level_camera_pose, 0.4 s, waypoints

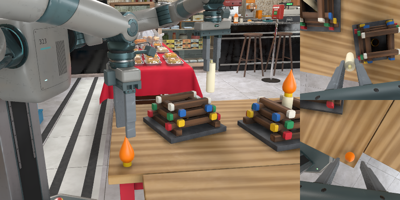R -72 301 717, 0 100 0, 42 0 -91, 66. L 224 215 1079, 1 100 0, -90 1 -43, 31. Base. Camera 1213, -1 30 95, 100 2 0
R482575429500600500542500409066 L556554520501600500410501457031 B500500500

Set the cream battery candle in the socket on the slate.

L535547503500600500410500457021
